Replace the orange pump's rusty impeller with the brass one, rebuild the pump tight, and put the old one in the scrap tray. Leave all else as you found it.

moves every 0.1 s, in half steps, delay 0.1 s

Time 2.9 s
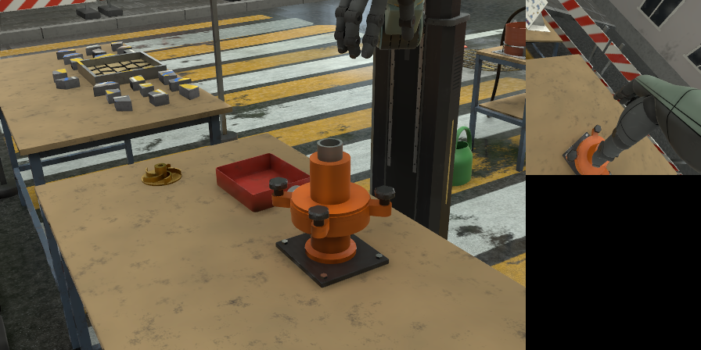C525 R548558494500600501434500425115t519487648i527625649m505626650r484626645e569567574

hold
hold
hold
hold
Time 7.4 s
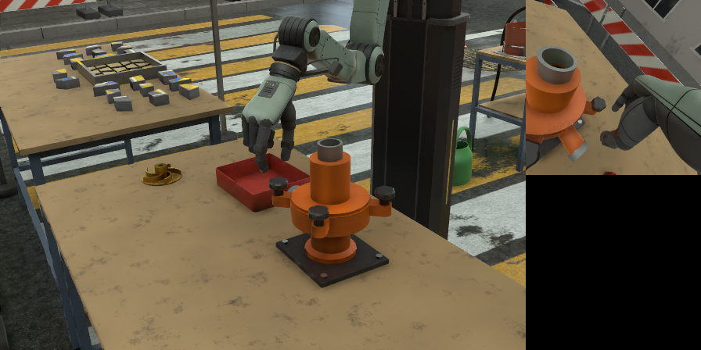C525 R500627533500600500435500424031t520521649i519591650m508553590r487548580e559601628

hold
R500502500
hold
hold
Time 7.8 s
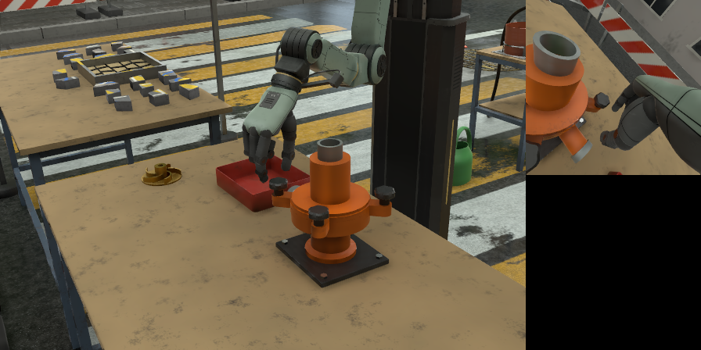C525 R500630534500600500434500425031t520521649i519590650m508553590r487548580e559601629

R509502491
R518504482
R511502468
R504500455
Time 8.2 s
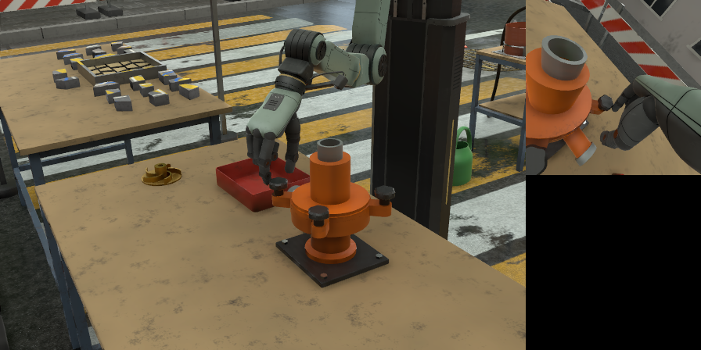C525 R502631530500600500434500425031t520521649i519591650m508553590r487548580e559601627

R520500450
R541500458
R554500482i502495500
R553498506i502492500
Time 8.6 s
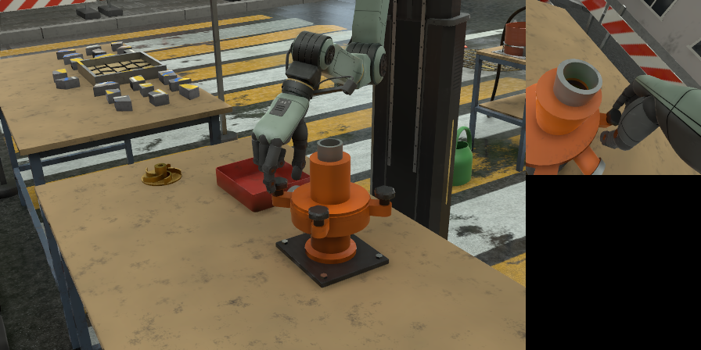C525 R508631522500600500434500425034t520521649i519597650m508553590r487548580e560600622

R533498532i502491500
R510500547i501492499
R482500549i499494499
R456502543i498498499
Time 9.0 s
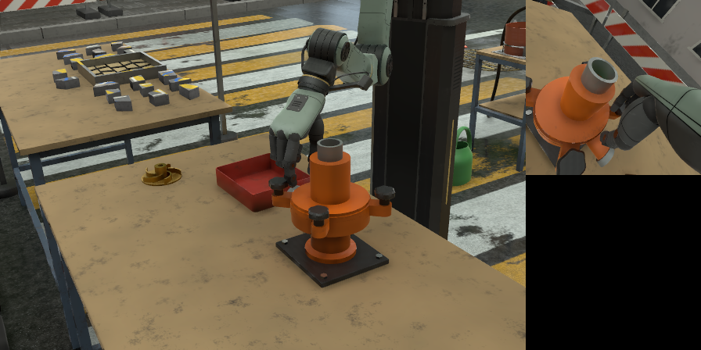C525 R512630530500600499435499424027t520521649i522583649m508553590r487548580e563602629

R445502522i497505501
R445502498i497509501
R465502467i497512502
R489502450i498514502
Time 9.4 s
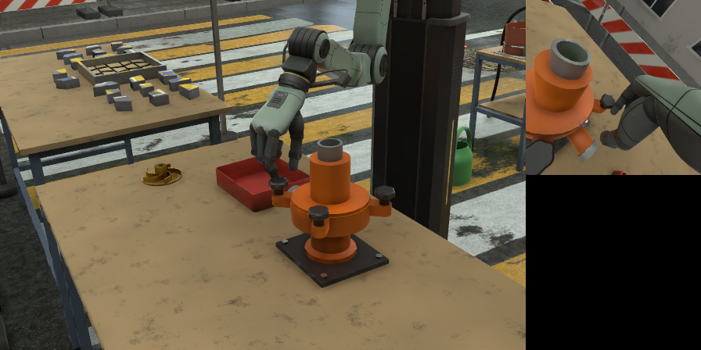C525 R502630531500600500434500425026t520521649i520581649m508553590r487548580e559601627

R518500444i498514501
R544500452i499507500
R555500478
R551498505500498500500i501496500
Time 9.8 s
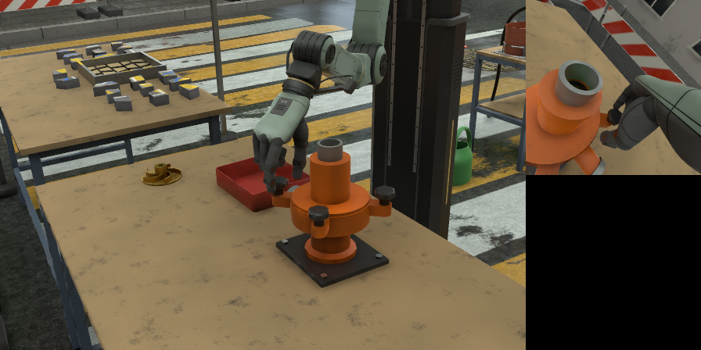C525 R509630522500600500434500425035t520521649i518599650m508553590r487548580e560600622

R529498532i501495500
R507500546i501493500
R481500548i499492499
R455502547i498493499
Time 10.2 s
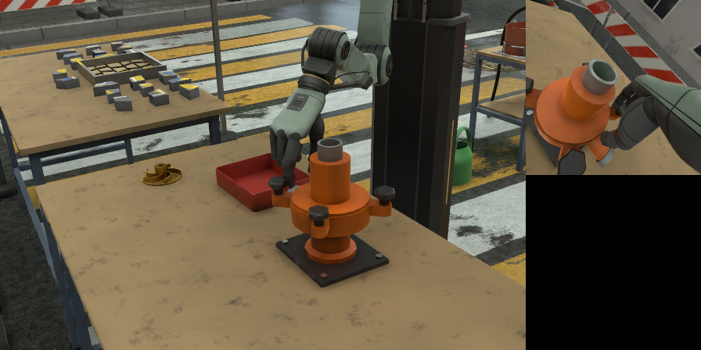C525 R513630529500600499436499423030t520521649i523588650m508553590r487548580e563602629

R437502529i496500500
R438502499i496508501
R460502467i497511501
R490502448i497511501
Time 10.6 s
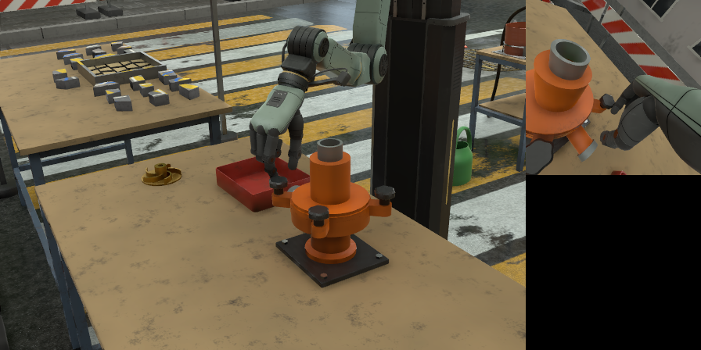C525 R502630531500600500435500424028t520521649i520585649m508553590r487548580e559601627

R520500445i498510501
R544500457
R552500481i499498500
R549498504i500494500
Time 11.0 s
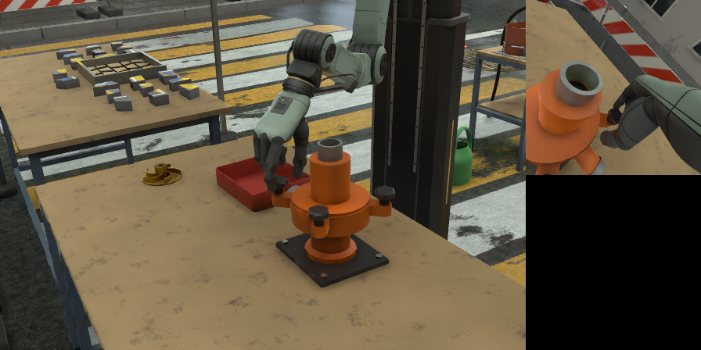C525 R509630522500600500434500425035t520521649i518599650m508553590r487548580e560600622

R530498530i501492499
R508500546i501490499
R480500550i500490499
R455500547i497493499
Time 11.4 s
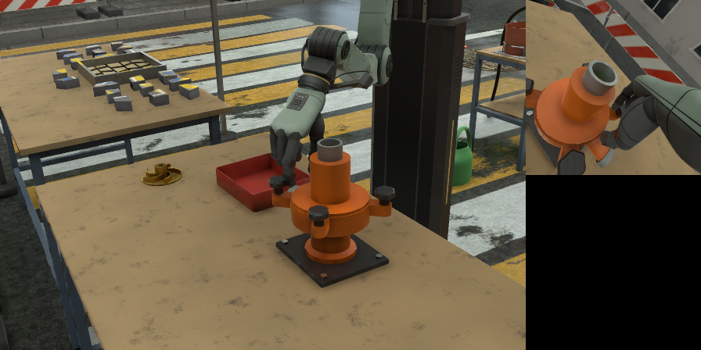C525 R514630527500600499436499423031t520521649i522591650m508553590r487548580e563602627

R440500526
R441502502i497507501
R455506496i497509501
R474508503i497510501
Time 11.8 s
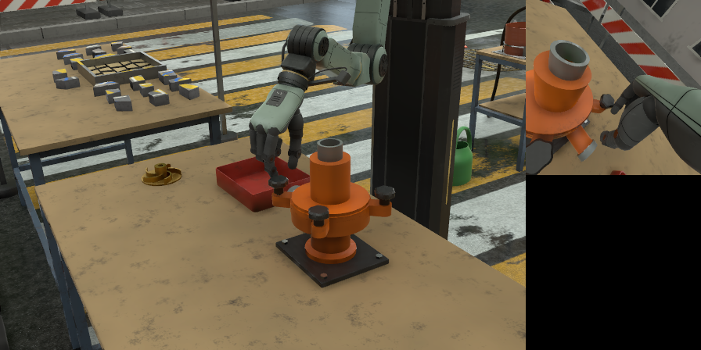C525 R502630533500600499435500424028t520521649i520585649m508553590r487548580e560602629

R489502508i500504501
Ri500501500
hold
hold
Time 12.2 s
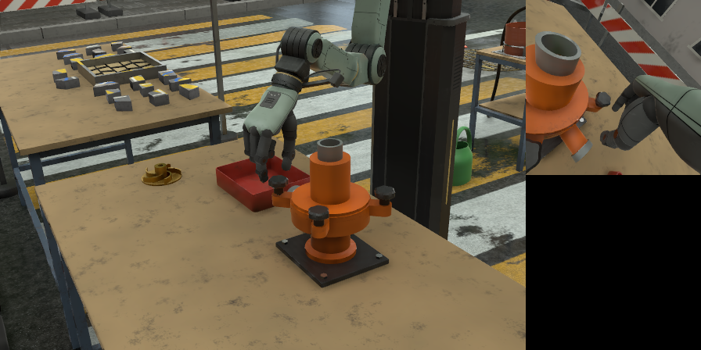C525 R500630534500600500435500424031t520521649i519591650m508553590r487548580e559601629

hold
hold
R510496494
R515494483
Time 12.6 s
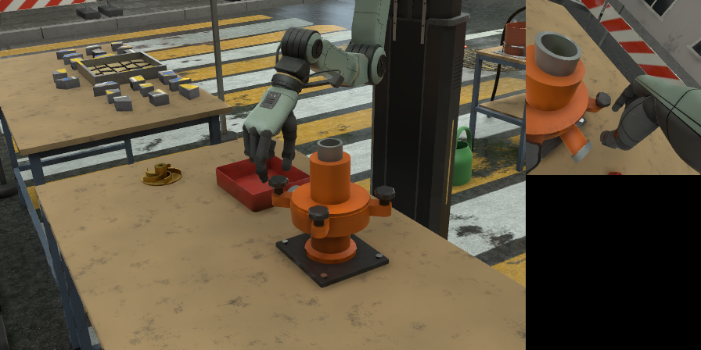C525 R501630533500600500435500424031t520521649i519591650m508553590r487548580e559601628

R510496467
R505500453
R525500450i501499500
R547500459
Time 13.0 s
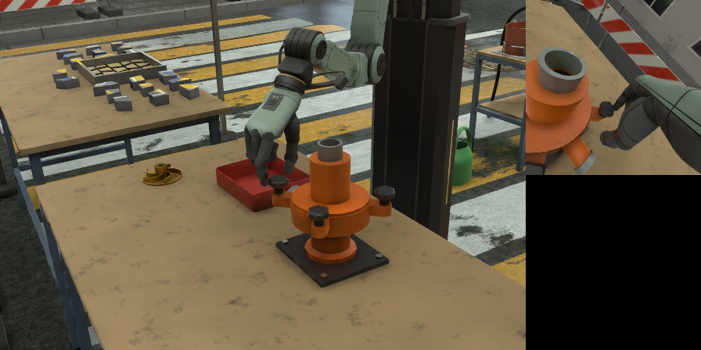C525 R502629526500600500434500425033t520521649i518595650m508553590r487548580e558600624

R556500485i502493500
R556500509i502491500
R539500512i501490500
R519500498i500493500
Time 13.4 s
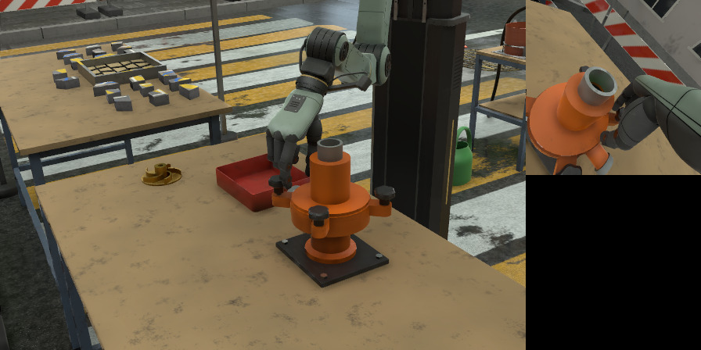C525 R514629524499600500435500424030t520521649i520589650m508553590r487548580e562601624

R489500477i499500500
R462502468i499503500
R443502485
R437500507500504500500i500502500
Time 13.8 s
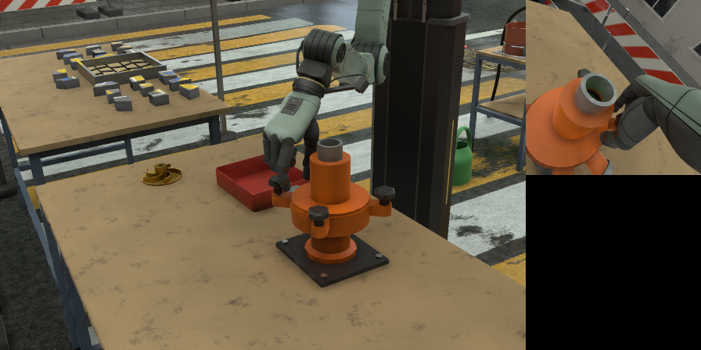C525 R509630519500600500435500424030t520521649i520589650m508553590r487548580e560599620

R457500515500524500500
R486500506499544502500
R503502499499558502500
R504500497500568500500
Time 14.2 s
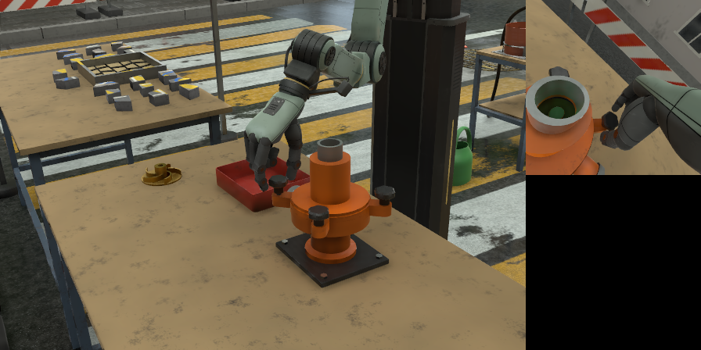C525 R501630521500600500419500441031t520521649i520590650m508553590r487548580e558598618

R501500498502574501500
R500498500502576501500
R500498500500570500500
R503498499502560501500
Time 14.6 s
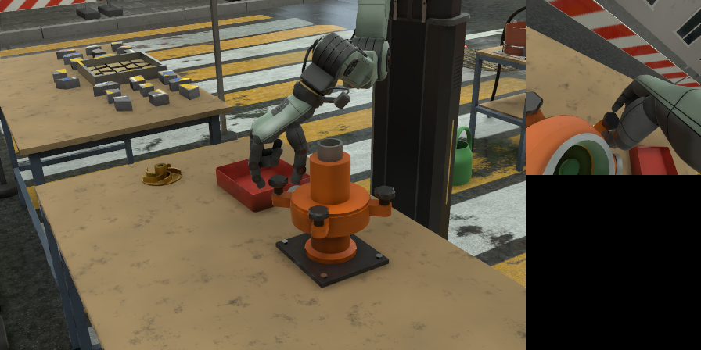C525 R501630521501600499400501498031t520521649i520590650m508553590r487548580e559592605

R503500499502542501500
R503500499502518501500
R499500502
hold
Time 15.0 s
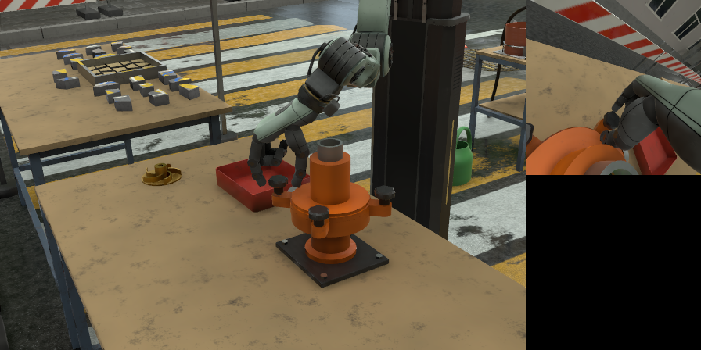C525 R502630521500600500402500517031t520521649i520590650m508553590r487548580e558589600

Rt500501500
Rt500504500i500496500
Rt500508500i500493500
Rt500510500i501490500
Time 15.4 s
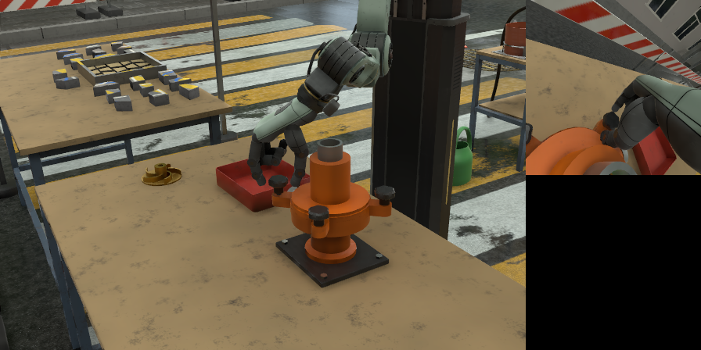C525 R502630521500600500401500517026t520525649i520587650m508553590r487548580e558589600

Rt500502500i500498500
Rt500507498i501492498m500500498r500501498
Rt501514496i502486496m500499496r500500496
Rt501518495i502482495
Rm500500496r500500496
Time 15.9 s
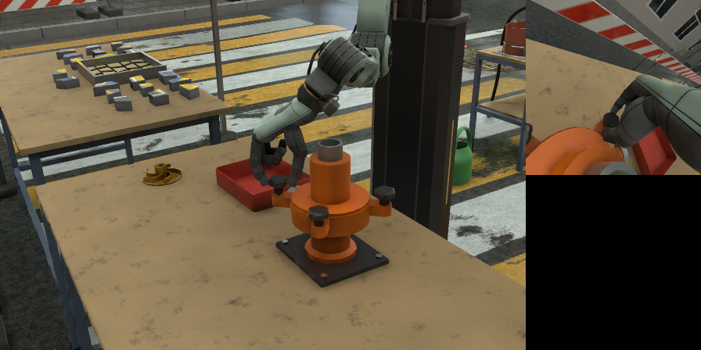C525 R502630521500600501401500517019t520529648i520583650m508552587r487548577e558589600

R500498500500484500500t501518496i502482496m500500496r500500497
R500498500500460500500m500500496r500500497
R500498500498442499500m500500496r500500497
R502498501498430499500m500500496r500501497
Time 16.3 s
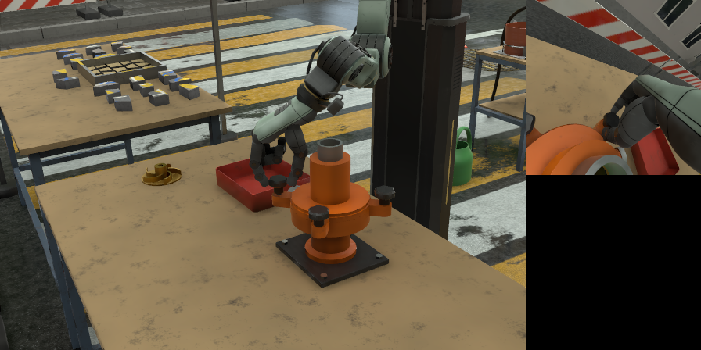C525 R502630521500600501400500497018t520530648i520582650m508552582r487548573e559593607

R500498500500426500500
R500500500499428502500m500500497r500501497
R500500500498430499500
R499498502498430499500m500501498r500501498
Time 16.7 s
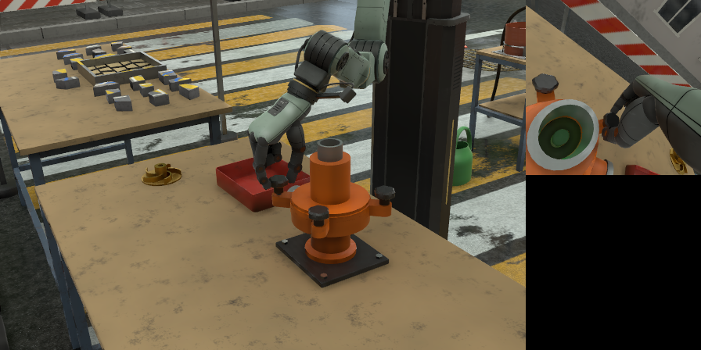C525 R502630521499600501416500445019t520529648i520582650m508552578r487549570e558597617

R499500502498432499500
R498500499500432500500m500502498r499502499
R498500499500432500500
R498500499499434497500
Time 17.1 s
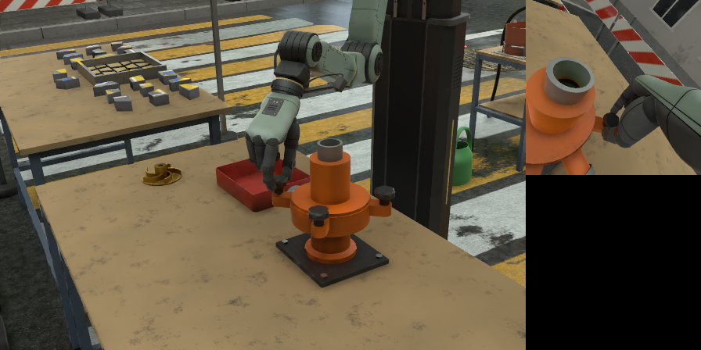C525 R502630521499600501455500411020t520529648i520582650m508554576r486551568e554598620

R498500499499434497500
R498500499500430500500
R498500499500428500500
R498500499501426498500
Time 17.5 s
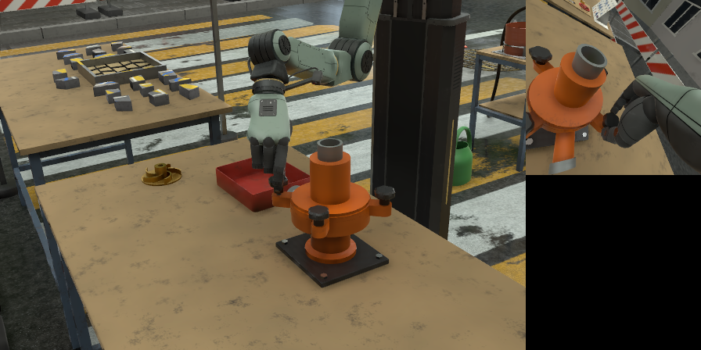C525 R502630521499600500506500400020t521529649i520582650m508554575r486552568e545594616

R498500499501422498500
R498500499501420498500
R499500497503420499500
R497500496503422499500
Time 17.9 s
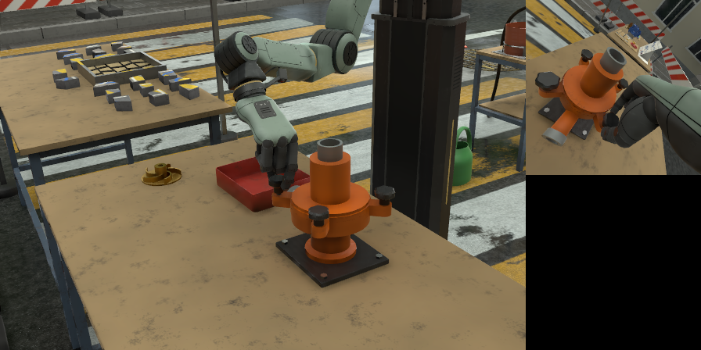C525 R502630521499600499560500420020t522529649i520582650m508554575r486552568e534583605

R499500497501428498500
R499500497501434498500t497519495
R499500497503440499500
R499500497502446501500
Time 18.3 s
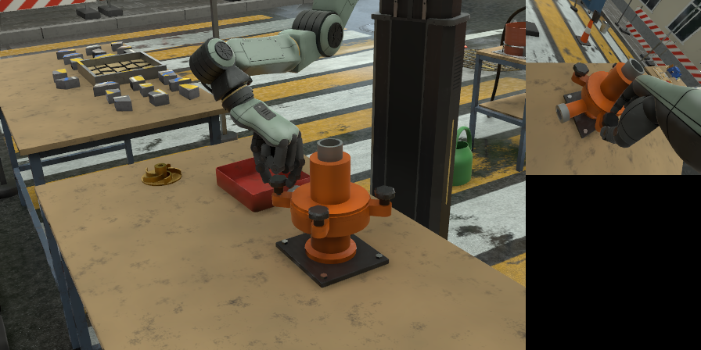C525 R502630521500600499592499461020t523529648i520582650m508554575r486552568e525569593

R499500497502452501500
R499498497502466501500
R499492497502484501500
R499488497t496518495
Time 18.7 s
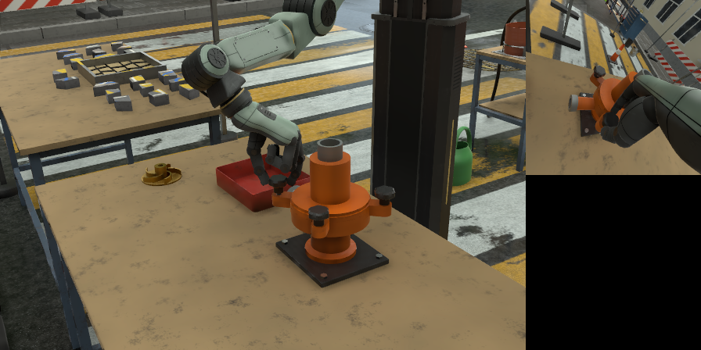C525 R502629521500600499600500491020t522530648i520582650m508554575r486552568e523559586

hold
hold
R500500500500500500500
hold
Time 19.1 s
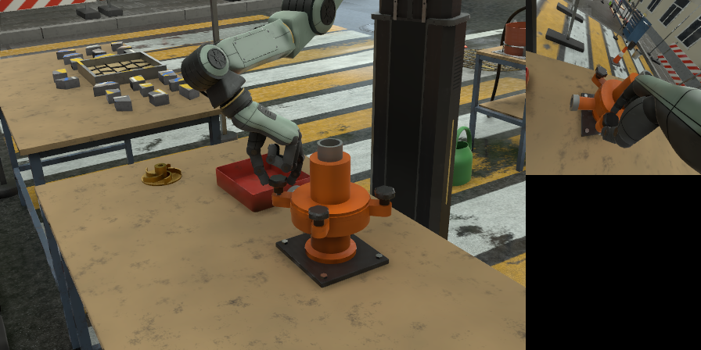C525 R502629521500600499600500491020t521530648i520582650m508554575r486552568e522559586

hold
R501498498
R500500500500500500500
hold
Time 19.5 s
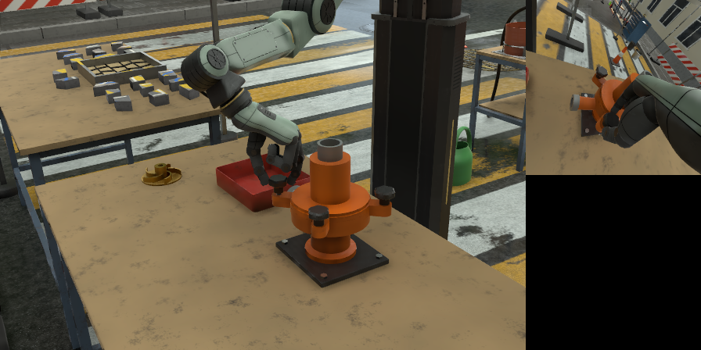C525 R502630521500600499600499491019t520530648i520583650m508554575r486552568e522560587

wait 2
Rt498516496
Rt499508498i501492498
Rt500499500i500500501
Ri500501500
R501500498
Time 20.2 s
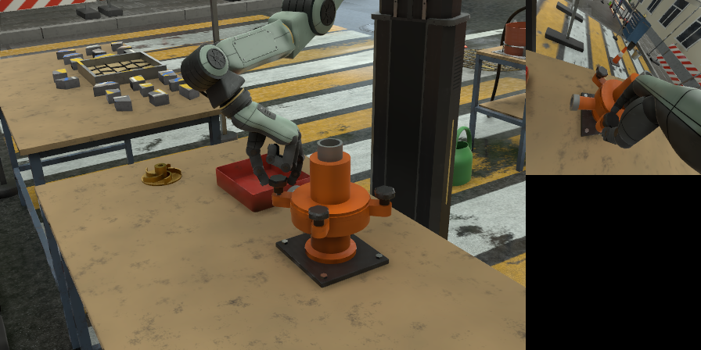C525 R502629521501600498600499492022t520528648i520585651m508554575r486552568e522560587

Rt500499500i500500499
Ri500501500
R500500500t499495500i499505500m500500501r500499501
Rt499494500i500505500m500499506r500498506
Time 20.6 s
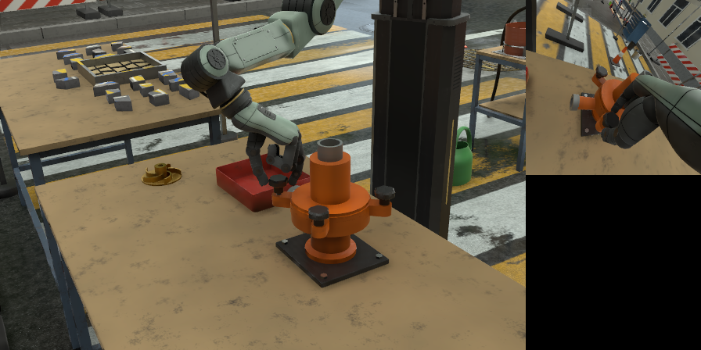C525 R502630521500600499600499492024t520527648i520586650m508554575r486552568e522559586

Rt499496500m500497509
Ri500501500m500498509r500499507
R501500498m499500507r501499506
R502500496502500501500i500499500m499501505r501499505
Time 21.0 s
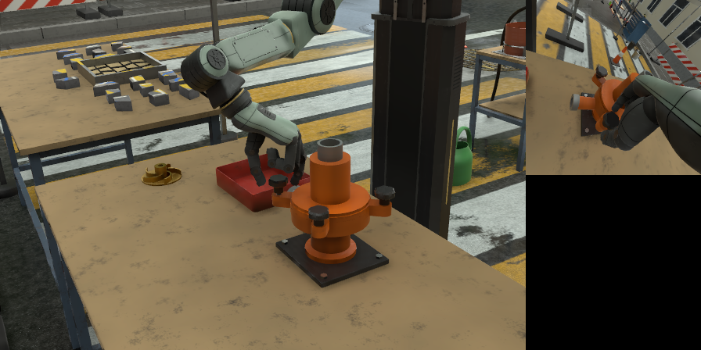C525 R502630521500600499600499491029t519523648i519590650m508552586r486549576e522559586

R502500496502512501500r500499503
R501500498502532501500m500500502r500500502
R499500502500546500500r500500501
R499500502500554500500
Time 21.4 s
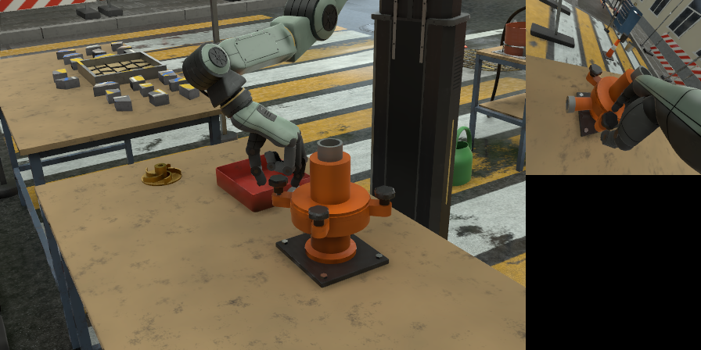C525 R502629520500600500596500471029t519523648i520590650m508552589r487549579e525567591

R501500503500558500500m500500501
R500500500498564499500
R500502500498572499500
R502502501500576500500
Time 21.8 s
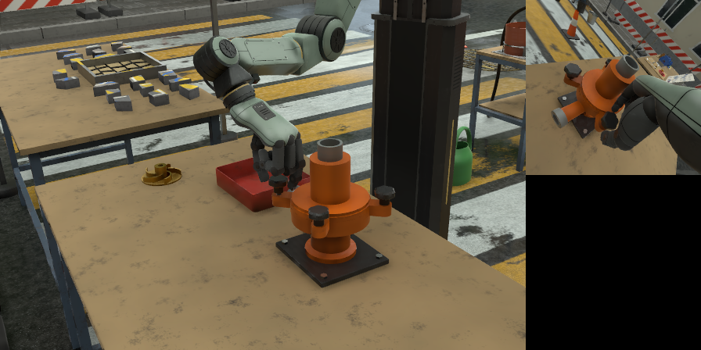C525 R502630521500600500570500429029t519523648i520590650m508552589r487549580e532581604

R501500503500578500500
R500500500498578499500
R500500500498576499500
R500500500499574502500
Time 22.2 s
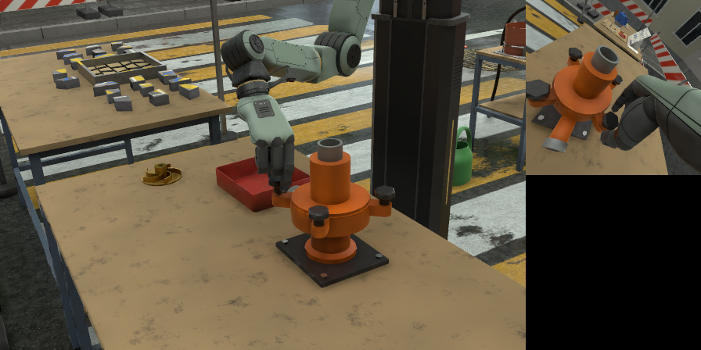C525 R502629521501600500519500402029t519523648i520590650m508552589r487549580e543592615

R500502500501568503500
R503502499500560500500
R501500498500540500500
R500500500499516502500
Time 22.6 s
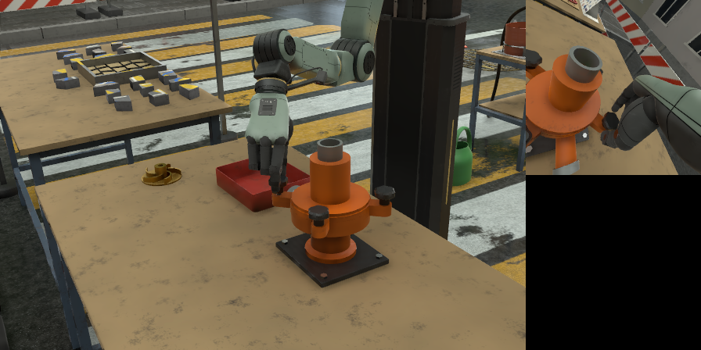C525 R502629521501600500477500403029t519523648i520590650m508552589r487549580e550596619

hold
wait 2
Rt500504500i500496500
Rt500507500i500492500
Rt500510500i501489500
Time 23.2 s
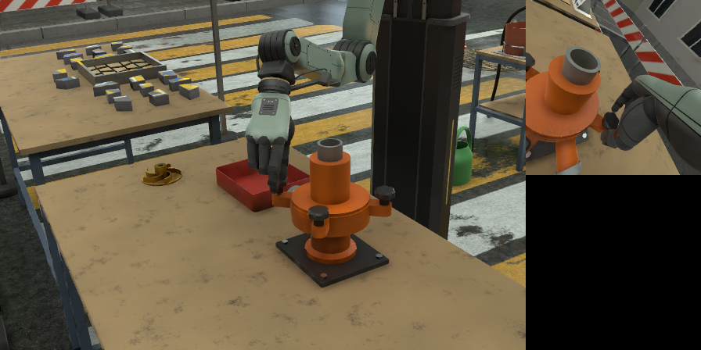C525 R502629521500600499474499403026t519524648i520588650m508552589r487549580e551597620

Rt500502500i500497499
Rt501507499i501493498m500500497r500500498
Rt501514497i502486496m500500496r500500496
Rt501518496i502483496
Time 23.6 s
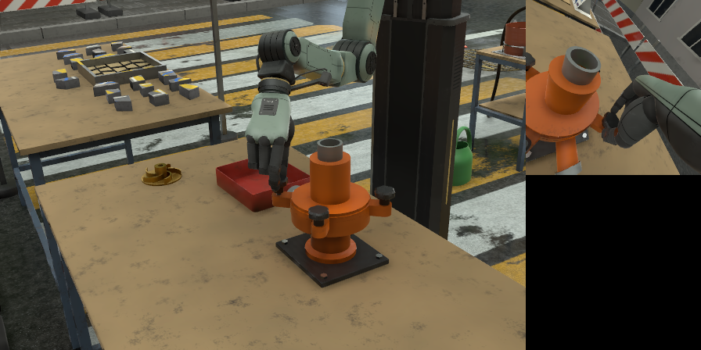C525 R502630521500600500474500403020t520528649i520582650m508552587r487549578e551597620

Rt501519496i502482496m500500496r500500496
R500500500500484500500m500500496r500500497
R500500500500460500500t502519495m500500496r500500497
R500500500500442500500m500500496r500501497
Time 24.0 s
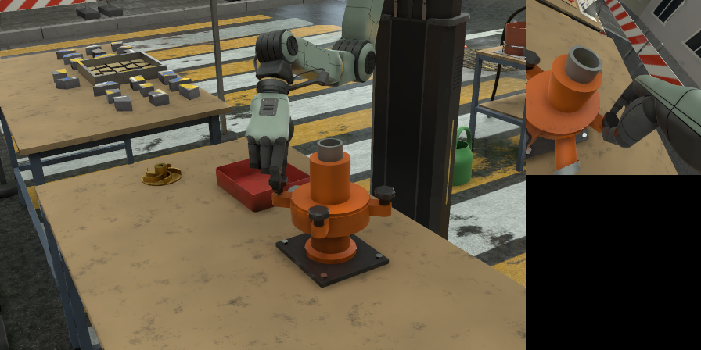C525 R502629521500600500489500401019t519529649i520582650m508552582r487549573e549596618

R498500499501432498500
R498500499503428499500i503482495m500500496r500501497
R500502500500426500500
R500502500500424500500m500501497r500501497
